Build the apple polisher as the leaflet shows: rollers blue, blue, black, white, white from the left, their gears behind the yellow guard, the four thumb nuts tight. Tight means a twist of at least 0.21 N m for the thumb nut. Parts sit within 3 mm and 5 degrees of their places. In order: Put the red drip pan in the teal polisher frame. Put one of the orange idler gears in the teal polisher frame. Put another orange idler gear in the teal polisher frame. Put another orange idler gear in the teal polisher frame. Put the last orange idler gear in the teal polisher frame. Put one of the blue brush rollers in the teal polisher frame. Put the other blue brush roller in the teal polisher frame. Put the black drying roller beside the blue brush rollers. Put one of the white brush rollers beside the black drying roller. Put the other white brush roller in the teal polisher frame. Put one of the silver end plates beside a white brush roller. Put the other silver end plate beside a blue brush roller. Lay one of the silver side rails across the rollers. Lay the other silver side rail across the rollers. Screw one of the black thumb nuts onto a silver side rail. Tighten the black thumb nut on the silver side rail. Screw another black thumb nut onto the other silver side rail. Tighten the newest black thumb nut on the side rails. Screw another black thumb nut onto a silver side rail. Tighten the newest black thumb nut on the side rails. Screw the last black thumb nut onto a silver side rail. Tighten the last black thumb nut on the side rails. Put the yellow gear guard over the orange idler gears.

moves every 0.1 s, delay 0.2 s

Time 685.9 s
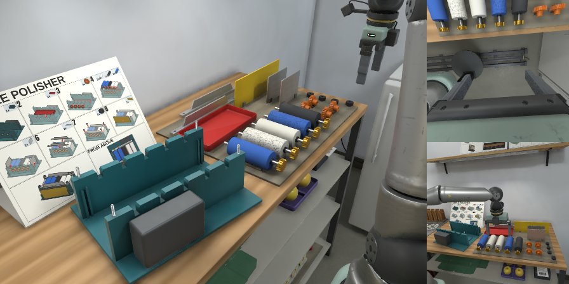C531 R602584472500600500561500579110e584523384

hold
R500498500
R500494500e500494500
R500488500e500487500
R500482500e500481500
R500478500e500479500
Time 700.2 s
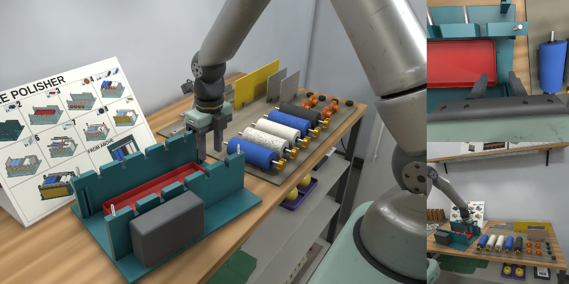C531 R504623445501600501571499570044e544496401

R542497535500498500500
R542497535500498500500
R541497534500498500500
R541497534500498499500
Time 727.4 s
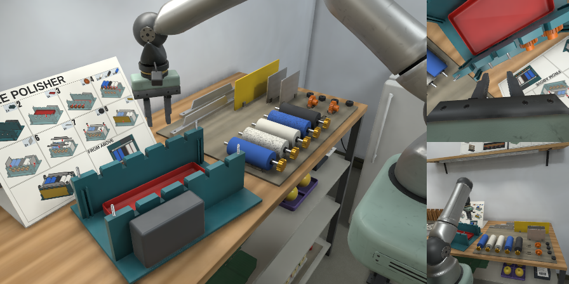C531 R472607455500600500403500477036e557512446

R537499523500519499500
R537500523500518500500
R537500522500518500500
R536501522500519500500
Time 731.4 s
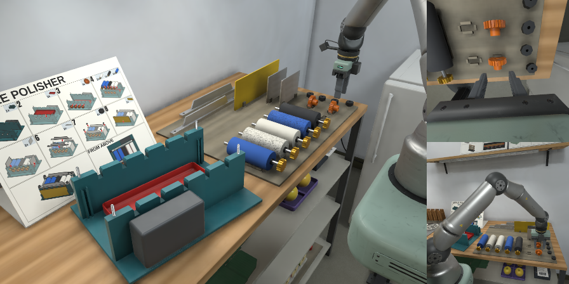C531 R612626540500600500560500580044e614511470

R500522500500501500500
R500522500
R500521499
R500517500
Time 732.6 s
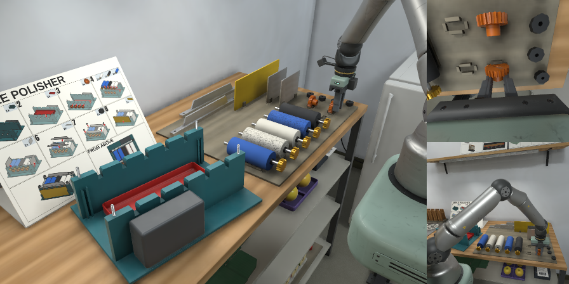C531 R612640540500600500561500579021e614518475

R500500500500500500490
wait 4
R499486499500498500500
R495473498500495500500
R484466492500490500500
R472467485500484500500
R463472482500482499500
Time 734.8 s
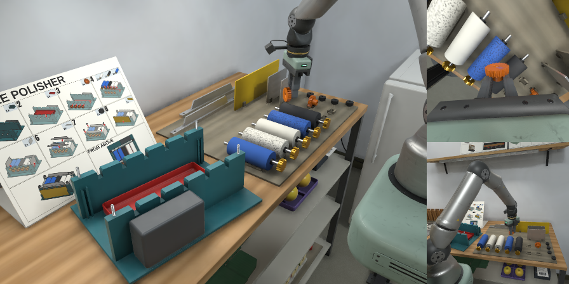C531 R561616514500600500475500597021e597498455

R466498483500481500500
R465499483500481500500
R466498483500482500500
R466498483500482500500
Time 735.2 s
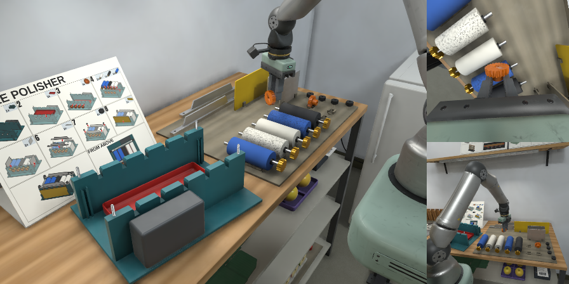C531 R545614506500600500448500585021e592498454

R467498483500481500500
R466498483500481501500
R467499483500481501500
R467499483500481500500
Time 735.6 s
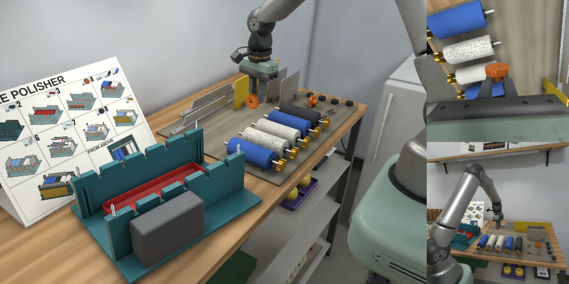C531 R531614498500600500426500567021e586500454

R466498484500482500500
R465498483500482500500
R465499483500481500500
R465499483500481500500
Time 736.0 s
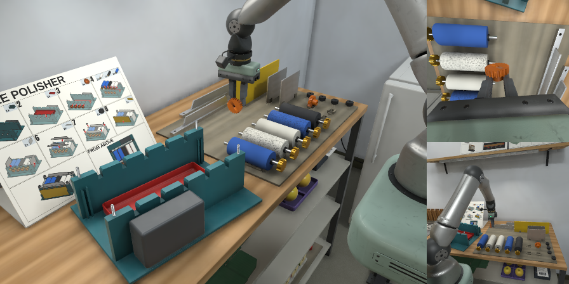C531 R516613491500600500410500544021e579503454

R466499482500481500500
R466499482500482500500
R464500482500481501500
R464501481500481501500
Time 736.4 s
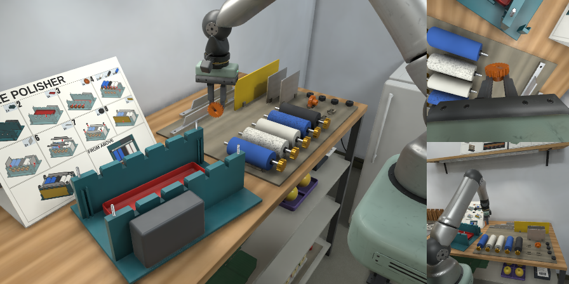C531 R501613483500600500401500516021e571508454

R463501480500481500500
R462502480500482500500
R462503480500482500500
R462505479500481500500
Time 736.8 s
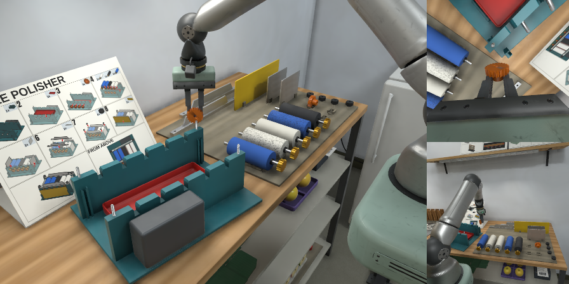C531 R484613474500600500401500487021e561515453

R460507478500481501500
R459509477500481501500
R460513476501481500500
R464521475501483500500
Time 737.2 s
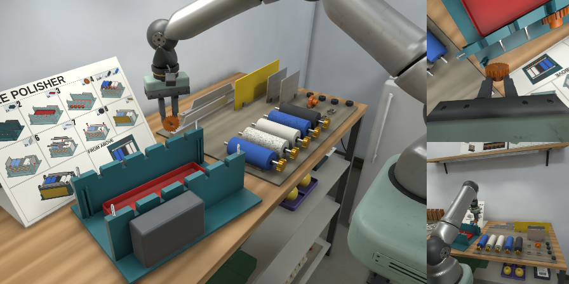C531 R467615465500600500409500459021e549525450

R471527477500484501500
R487524482500488501500
R500517487500493501500
R504507492
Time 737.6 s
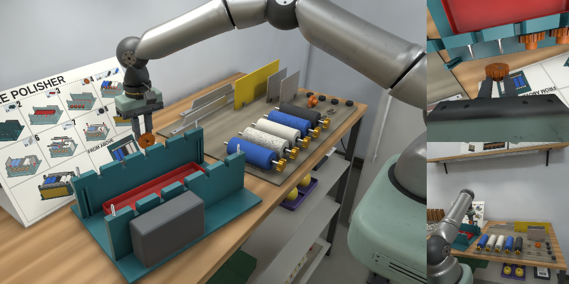C531 R453625454500600500422500437021e538537445

hold
hold
hold
hold
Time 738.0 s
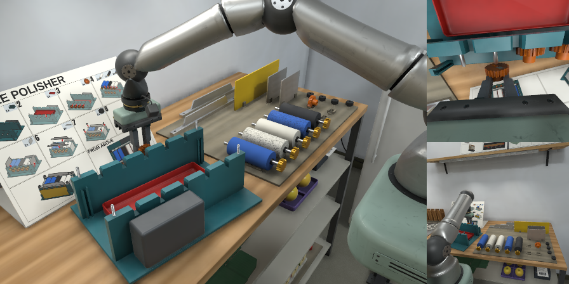C531 R454628452499600500425500434021e539536445

R502500498500500499500
R503500496
R503500496
R503500496
R505500495
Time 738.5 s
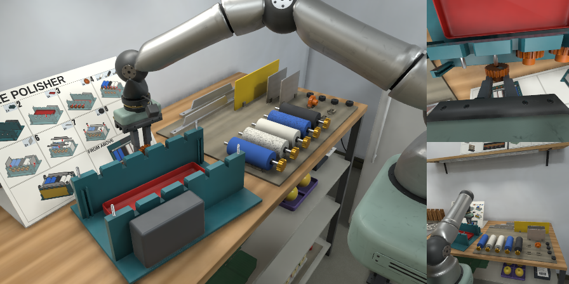C531 R455628450500600500425500434021e539536445

R506500493
R507500492
R507500492
R506500493e504496503
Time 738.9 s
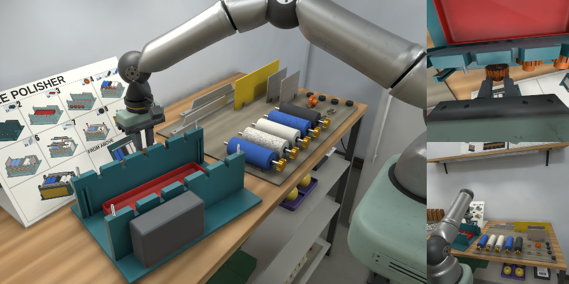C531 R458628448500600500425500434021e540533445

R504500495
R502500497
hold
hold
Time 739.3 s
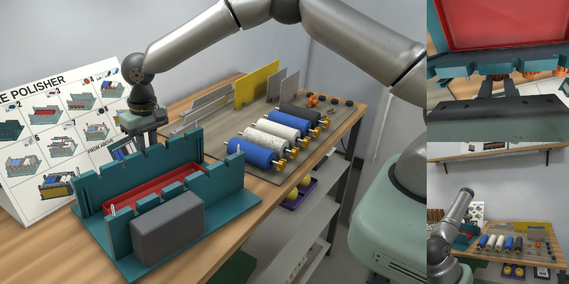C531 R460628446500600500425500434021e542531446

R500500499499500500515
hold
hold
hold
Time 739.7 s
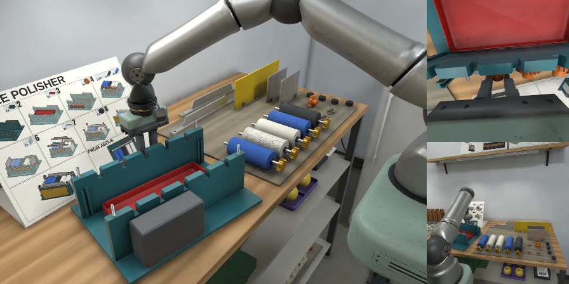C531 R460628445500600500425500434036e542531446

hold
hold
hold
R500488505500502500500
R501475511500504500500
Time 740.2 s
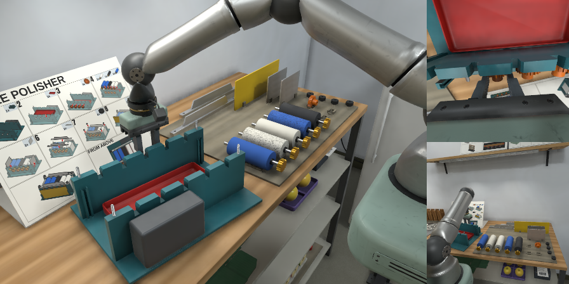C531 R460628445500600499425500434036e542531446

R513469519500509500500
R527472526500514500500
R536478530500517500500
R539485531500518499500
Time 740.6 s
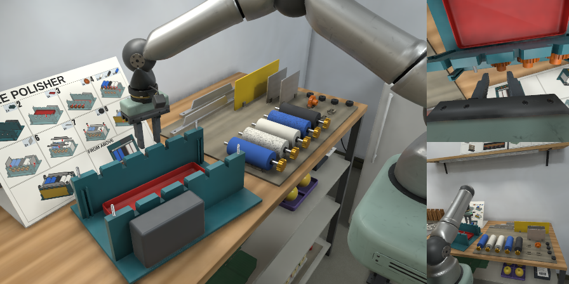C531 R463618452500600500418500442036e549523448

R537491529500519499500
R536494527500519500508
R533496525500519500500
R532497525500519499500
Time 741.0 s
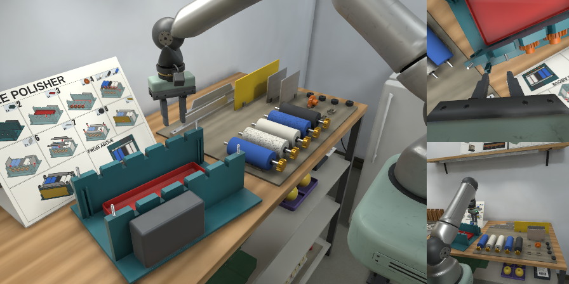C531 R480612465500600500405500467036e562513452

R531498524500519499500
R530499522500519500500
R528500521500519500500
R528500521500519500500
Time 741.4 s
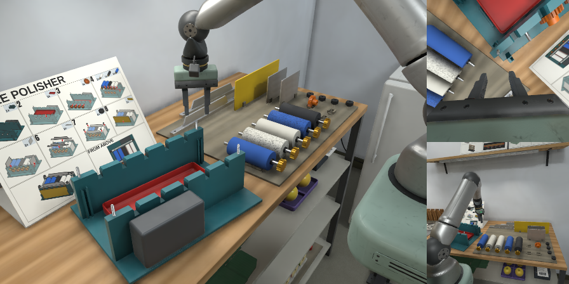C531 R494610476500600500400500496044e570507453

R528500521500519500500
R527500520500519500500
R526501520500519500500
R527501519500519499500
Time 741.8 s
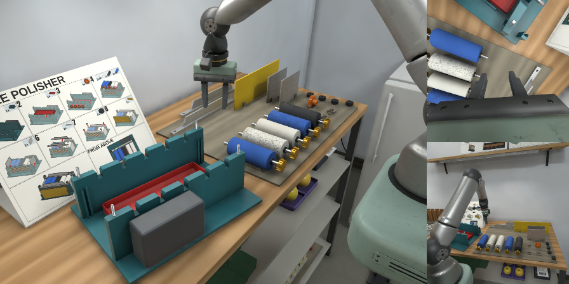C531 R506611485500600500403500525044e577504453

R526501519500519499500
R525501519500520500500
R526502519500520500500
R526502519500519500500
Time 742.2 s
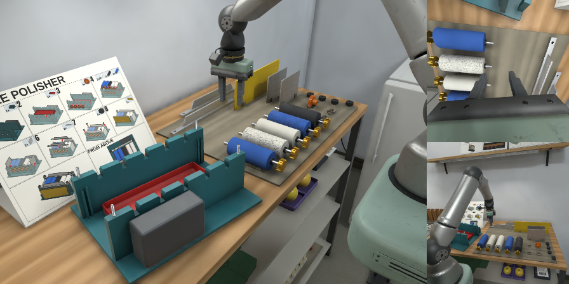C531 R517611493500600500415500552044e581501454

R525502519500519500500
R525501519500519500500
R526501519500519500500
R526501519500519500500
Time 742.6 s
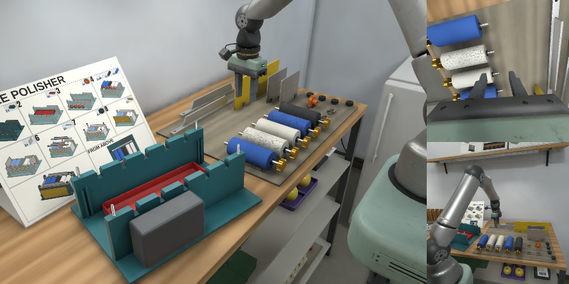C531 R529612502500600500434500575044e586501455

R526502519500519499500
R526502519500519499500
R527502519500519500500
R528502520500519500500
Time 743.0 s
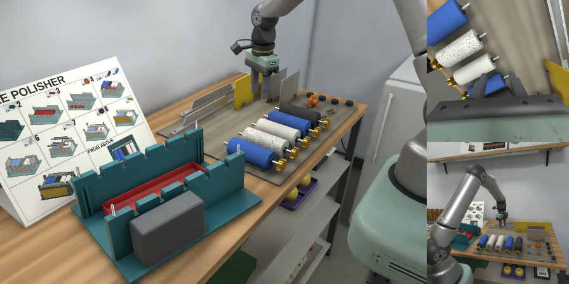C531 R540612510500600500459500591044e589501456

R527502520500519500500
R527502521500519500500
R529502521500519500500
R530503522500519500500
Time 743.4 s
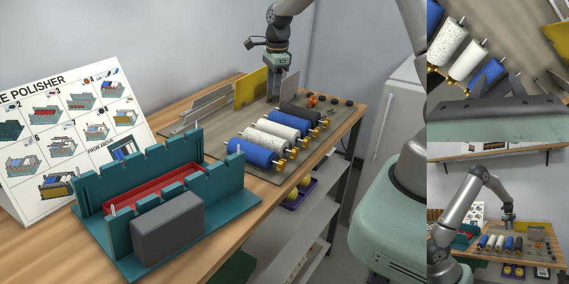C531 R552613519500600500487500599044e592502458

R532504523500519500500
R532504524501519500500
R534504525501519499500
R535505526500519500500
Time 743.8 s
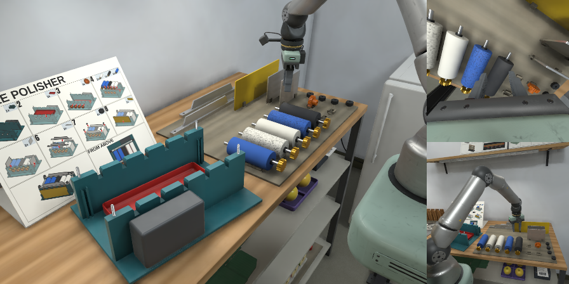C531 R565615529500600499517501599044e596504462

R539506529500519500500
R542508530500519500500
R541511530500517500500
R538515528500513500500
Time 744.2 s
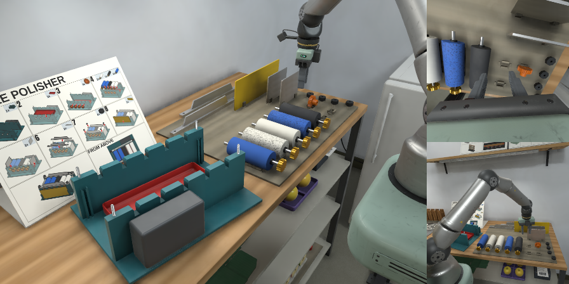C531 R582617541500600500544500590044e601510469

R526519519501509500500
R512520509501505500500
R503513503
hold
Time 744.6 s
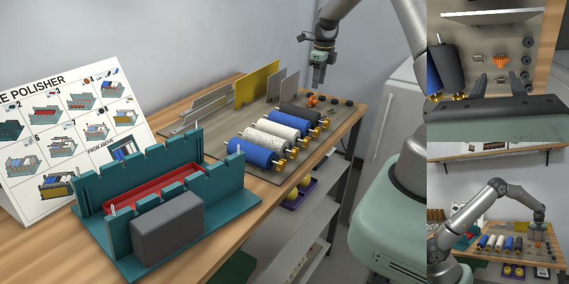C531 R595624551500600500560500580044e605519475

hold
hold
hold
hold
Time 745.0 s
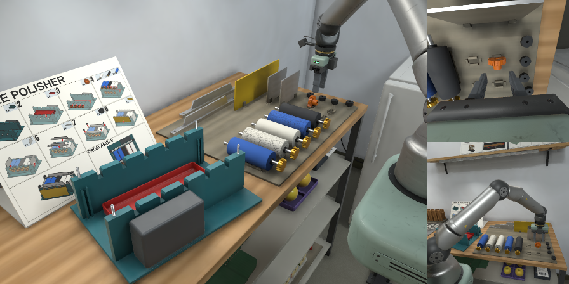C531 R596626552500600500560500580044e605519476

R499500500
hold
R499500499
hold
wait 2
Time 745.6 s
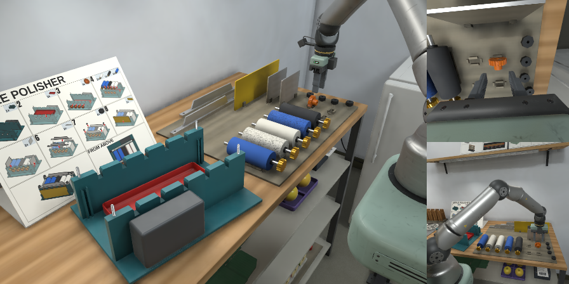C531 R595626552500600500560500580044e605519476

R500509501
R501518501500501500500
R501523501
R500523500
R500521500
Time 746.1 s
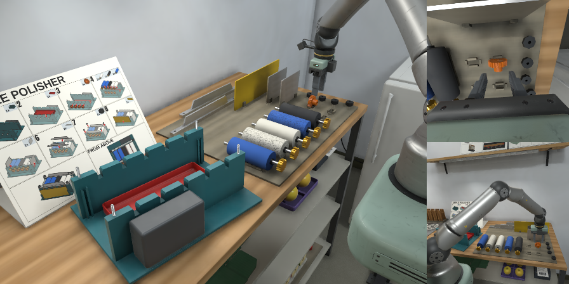C531 R596631552500600500561500579044e605523478

R500517500
R500509500
R500503500
hold
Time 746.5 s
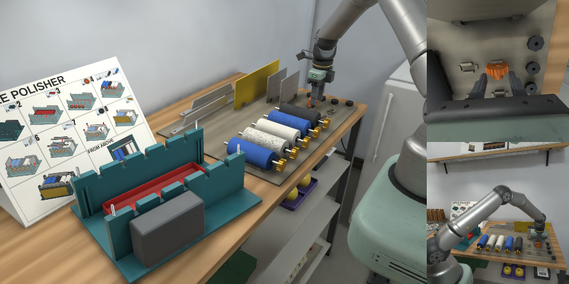C531 R596640552500600500561500579044e605527480

R500500499500500500460
R500500500500500500460
R500500500500500500460
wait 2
R500500500500500500460
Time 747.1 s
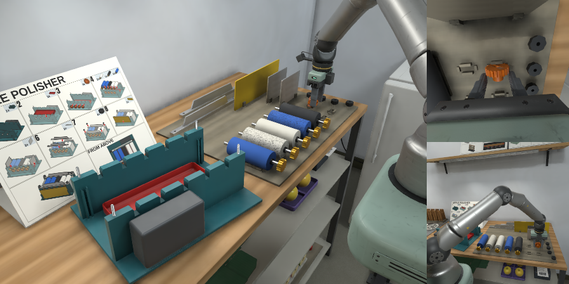C531 R596640552500600500561500579042e605527480

R500500500500500500490
R500500500500500500490
R500500500500500500490
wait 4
R499486499500499500500
R496472497500496500500
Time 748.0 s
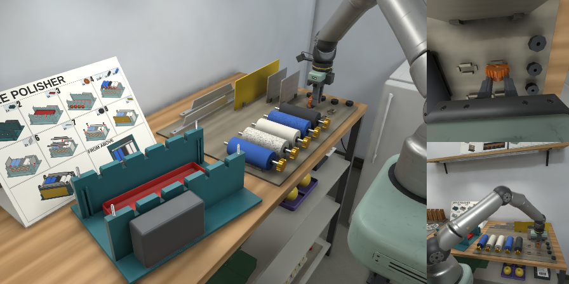C531 R596640552500600500561500579021e605527480

R484466490500491500500
R471469482499486500500
R462476477499483499500
R461485475500482499500
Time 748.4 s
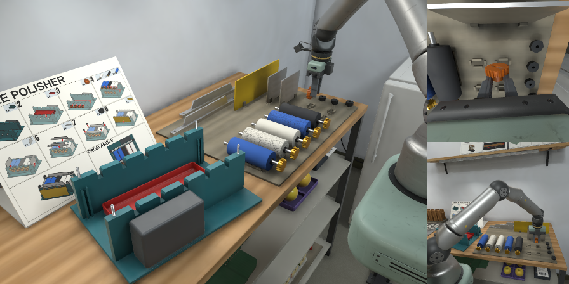C531 R589627547500600500550500586021e603517474

R462493476500481500500
R464496477499481501500
R467497479499481500500
R468498480500481500500
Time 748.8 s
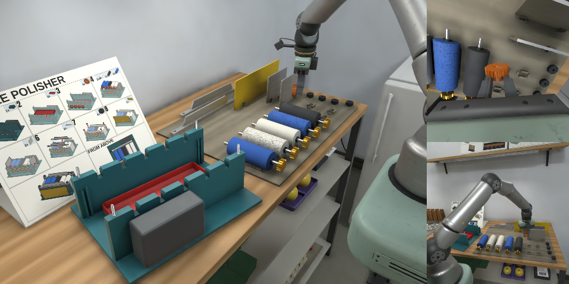C531 R572623537500600500524500597021e597511468

R469498481500481500500
R471498481500481500500
R472498482500481500500
R472498482500481501500
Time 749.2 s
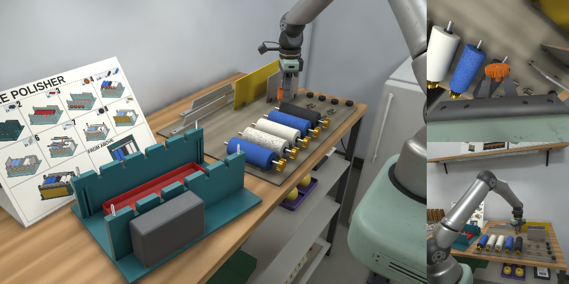C531 R559622528500600500495500600021e593508465

R473498483500481501500e496499498
R473498483499481500500e496500499
R474499484499481500500
R474499484500480500500
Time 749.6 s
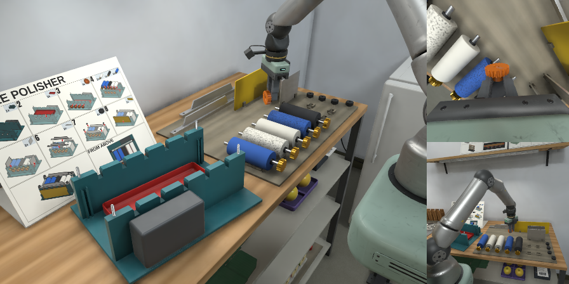C531 R547621520500600500466500594021e590507463

R475499484500481500500
R474498484500481500500
R474498484500481500500
R475498484500481500500
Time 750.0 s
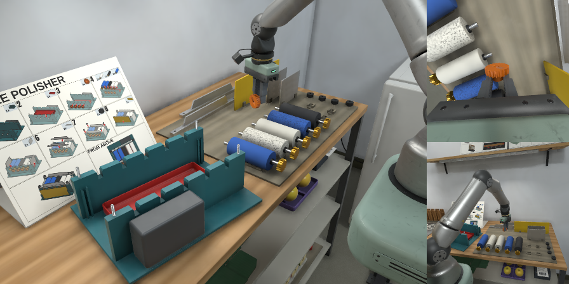C531 R535620513500600499440501580021e587508462

R475498484500481501500
R475499484500481501500
R475499484500481500500
R475499484500481500500
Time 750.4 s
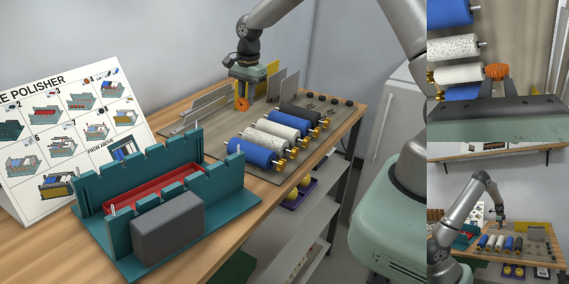C531 R524620506500600500419500559021e583508461

R474498484500481500500
R474498484500481500500
R473498483500481500500
R474499483500481500500
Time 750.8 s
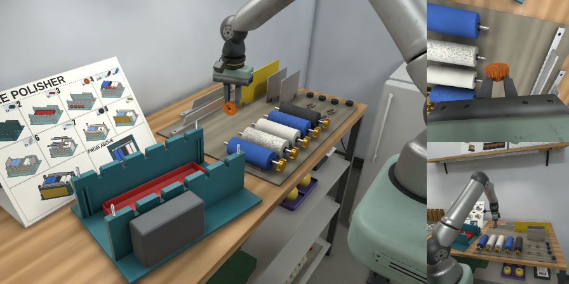C531 R513619499500600500405500533021e578510461

R473498483500481500500
R473498483500481501500
R472498482500481501500
R471498482500481500500
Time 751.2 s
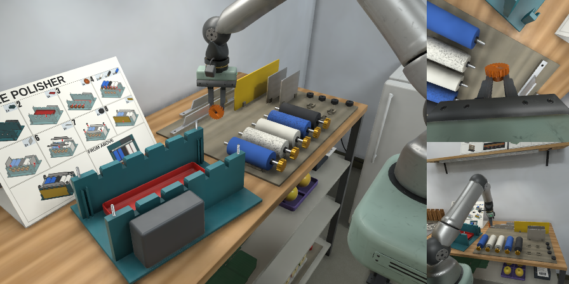C531 R501618491500600500400500504021e572513460

R469498481500481500500
R469499480500481500500
R467498478500481500500
R465500477500481500500
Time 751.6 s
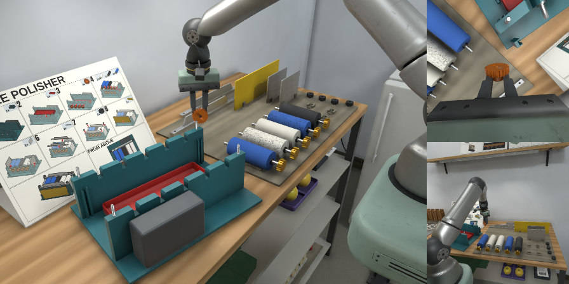C531 R488617483500600500403500475021e565517459

R462502475500481500500
R461506473500481500500
R464515472500483501500
R471523473500485501500
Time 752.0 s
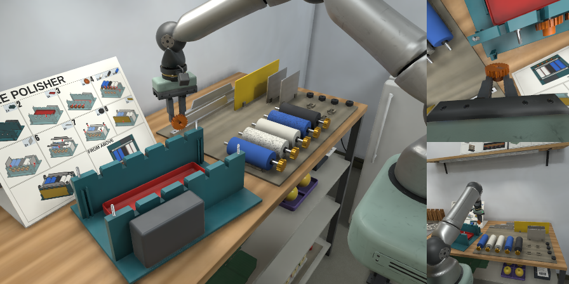C531 R472618472501600500415501448021e553525455

R486523479500490500500
R500517485500495500500
R505508493500498501500
hold
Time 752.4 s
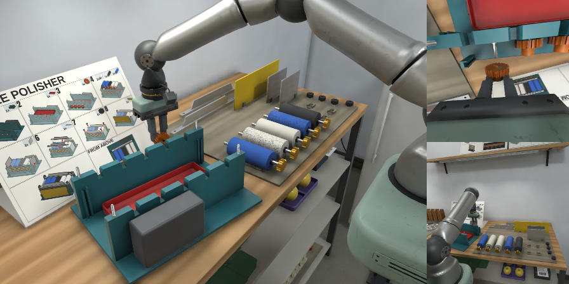C531 R465627462501600500424500435021e547532453

hold
hold
R502500498
R503500496
R503500496
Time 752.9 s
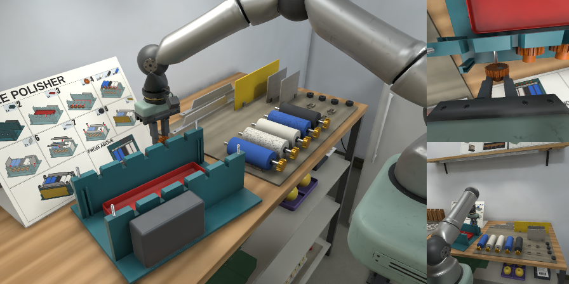C531 R466628461500600500425500434021e547531453

R504500496
R505500495
R506500493
R506500492
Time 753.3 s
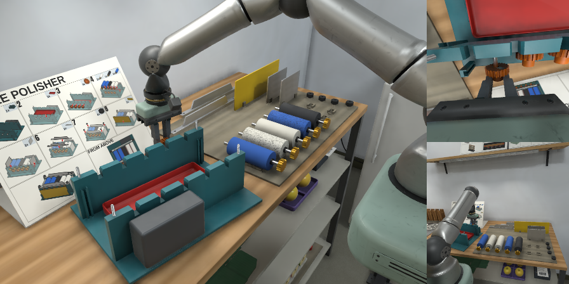C531 R467628460500600500425500434021e548529453

R506500492
R506500492
R505500493
hold
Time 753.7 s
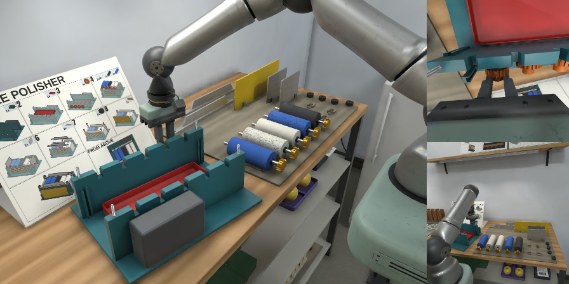C531 R470628457500600500425500434021e550526452

hold
hold
hold
R500500499500500499515
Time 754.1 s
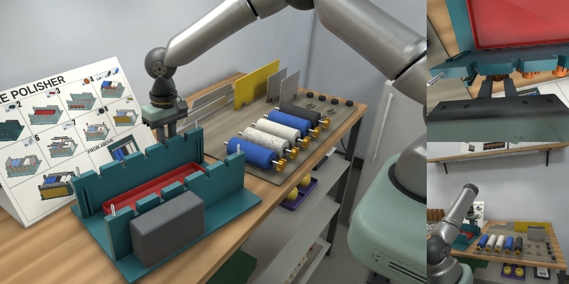C531 R471628456500600500425500434021e550525452

hold
hold
hold
hold
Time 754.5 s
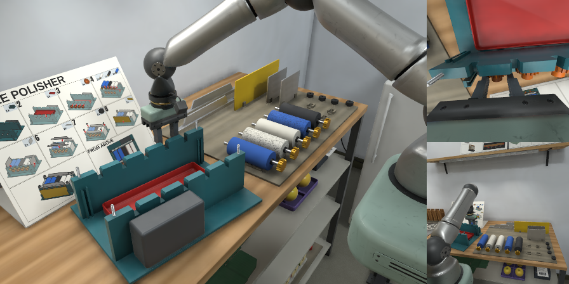C531 R471628455501600500425501434036e550526452

hold
hold
R498490503500502500500
R496480505500506500500
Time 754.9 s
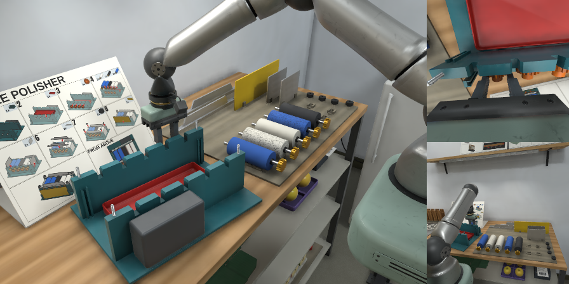C531 R471628455501600500425501434036e550526452

R498475505500512501500
R502475503500516500500
R505476503500518500500
R506480502500519500500
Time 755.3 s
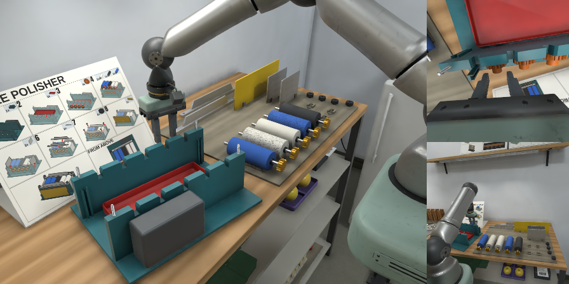C531 R470619457500600500417500445036e552521450

R509483503500519500500
R511484503500518500530
R513487502500518500500
R513489501500519500500
